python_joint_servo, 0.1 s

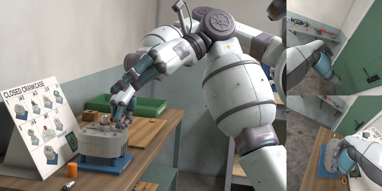R joints 138 34 -121 107 108 -31 -10, 678 27 982, -1 0 -100, 31 95 0, 0, tips 24 44 133, 29 71 135, 9 54 80. L joints 37 56 33 139 25 -115 108, 532 589 1232, 79 5 -61, 9 -100 4, 68, tips 21 2 153, 21 -118 155, 9 -54 93. Torso joints 439. Base. Camera 272 1553 1380, 21 -96 -17, -97 -23 7
right.servo_j([2.400, 0.587, -2.110, 1.867, 1.893, -0.535, -0.174])
right.gripper.move(0.000)
right.move_thumb(0.024, 0.044, 0.133)
right.move_index(0.029, 0.071, 0.135)
right.move_middle(0.009, 0.054, 0.080)
left.servo_j([0.638, 0.977, 0.580, 2.420, 0.439, -2.011, 1.892])
left.gripper.move(0.068)
left.move_thumb(0.021, 0.002, 0.153)
left.move_index(0.021, -0.118, 0.155)
left.move_middle(0.009, -0.054, 0.093)
torso.move(0.439)
base.move(0.000, 0.000, 0.000)

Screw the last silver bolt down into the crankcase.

right.servo_j([2.405, 0.583, -2.116, 1.870, 1.885, -0.530, -0.158])
right.gripper.move(0.001)
right.move_thumb(0.024, 0.041, 0.133)
right.move_index(0.029, 0.074, 0.135)
left.servo_j([0.638, 0.977, 0.581, 2.419, 0.439, -2.010, 1.892])
left.move_index(0.021, -0.118, 0.154)
